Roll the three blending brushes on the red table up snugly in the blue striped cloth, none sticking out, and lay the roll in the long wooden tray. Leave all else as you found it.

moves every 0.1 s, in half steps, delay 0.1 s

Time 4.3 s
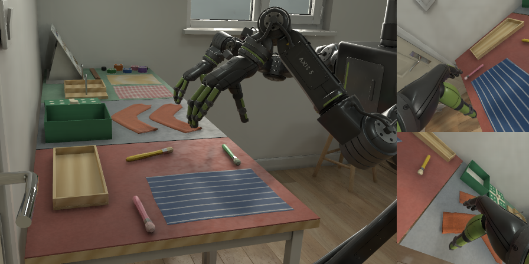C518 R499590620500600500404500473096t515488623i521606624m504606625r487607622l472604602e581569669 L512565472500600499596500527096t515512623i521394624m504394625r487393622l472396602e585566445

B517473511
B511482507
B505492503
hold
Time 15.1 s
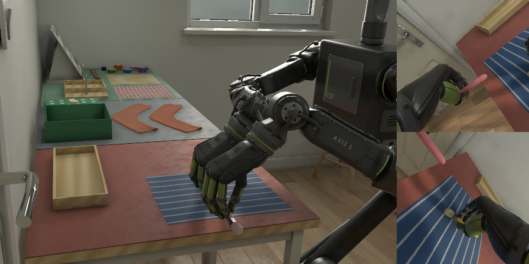C518 R511612488493598517408500462007t515534624i521557626m504556625r488548620l472553609e540572567 L516599436500600500598500522009t515467624i521442626m504442625r487444621l473446609e609581437

R503498501497500499500t502515495i499489496r500502501
hold
hold
R504496500
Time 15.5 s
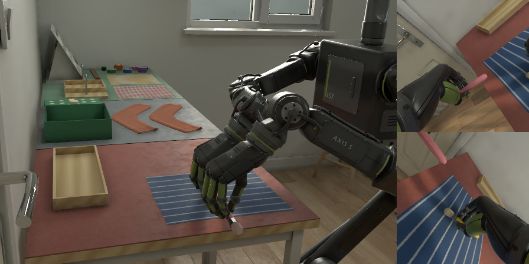C518 R511612488493598517408500462007t516534624i521557626m504556625r488549620l472553609e539572567 L516599436499600500598500522009t515467624i521442626m504442625r487444621l473446609e609581437

R510492497e501486493
R510494494500504500500e504482486
R509498492500508500500e507482484
R510502494498510501500e509488479
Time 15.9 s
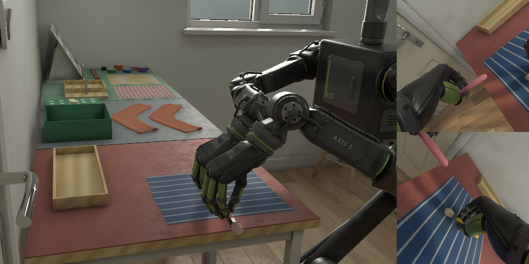C518 R512612486494598517407500464007t516534624i521557626m504556625r488550621l472553609e540570566 L516599436500600500598500522009t515467624i521442626m504442625r487444621l473446609e609581437

R509502495498512501500e511492482
hold
hold
hold
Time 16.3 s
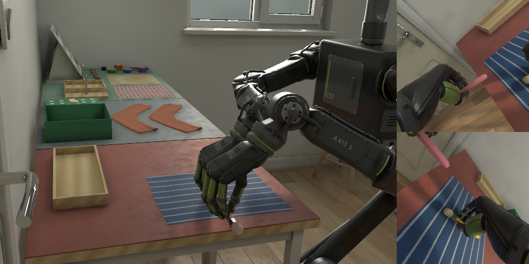C518 R514613485494598517405500469007t516535624i521557626m504556625r488550620l472553609e541568563 L516599436499600500598500522009t515467624i521442626m504442625r487444621l473446609e609581437

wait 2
R500500504
hold
R500498504
hold
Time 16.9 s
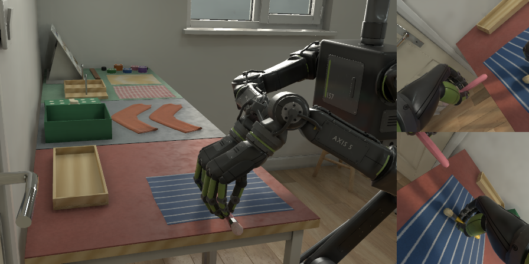C518 R513613485494598517405500469007t516535624i521557626m504556625r488550620l472553609e541568563 L516599436499600500598500522009t515467624i521442626m504442625r487444621l473446609e609581437

hold
Rt501511497i500491498m500499500 Lt501485495
Rt500504499i500497499
Rt500499500i500501500m500501500r500501500l500501500
Rt500497500i499503500m500503500r500503500l500504500
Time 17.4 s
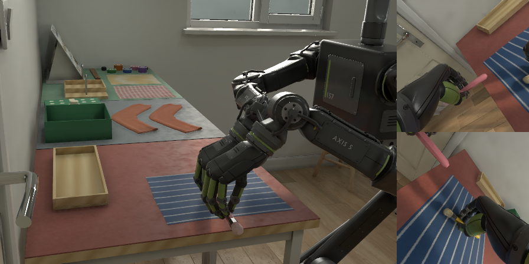C518 R513613486495598517405500469008t516534625i521558626m504556625r488550621l472553609e541568563 L516599436500600500598500522009t515466624i521442626m504442625r487444621l473446609e609581437

Rt500495500i500505500m500505500r500505500l500506500
Rt500486500i500515499m500513500r500520501l500518500
Rt500489500i500512499m500513500
Rt500494500i500508499
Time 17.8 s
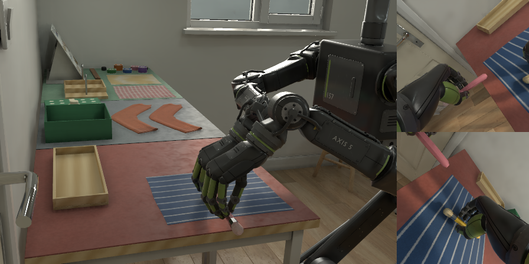C518 R513613486495598517405500469027t515525625i521568626m504566625r488563621l472565610e541568563 L516599436500600500598500522009t515466624i521442626m504442625r487444621l473446609e609581437

Rr500505500l501506499
hold
hold
hold
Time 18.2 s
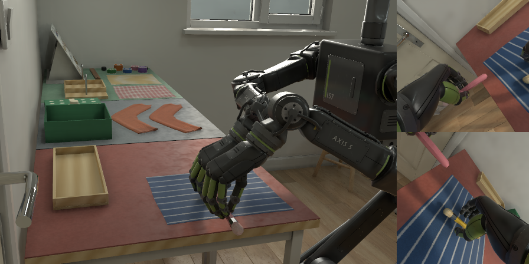C518 R513613486495598517405500469036t515522625i521572625m504572625r488572622l473574609e541568563 L516599436500600500598500522009t515466624i521442626m504442625r487444621l473446609e609581437

R501492502
R500462504e494468497
R503434514500502500500e483440510 L499498510
R512444550496504500500e458436549 L492498548
R522474589494504497500i500499500e445460586 L484502589
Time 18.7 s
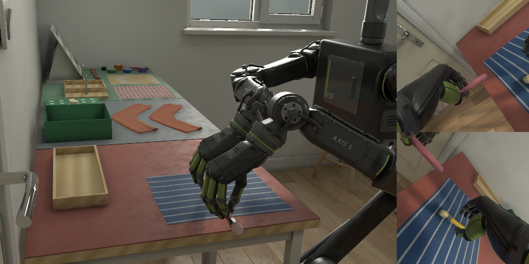C518 R514606486494598517405500470036t515522625i521573625m504572625r488572622l473575609e539562564 L516599436499600501598500522009t515466624i521442626m504442625r487444621l473446609e608581437

R524492613493506495500e448492603 L477502609497498499500
R526496621491506496500e457508604 L475500610
R531500620492506498500 L478502608
R532498618494506497500 L479500606
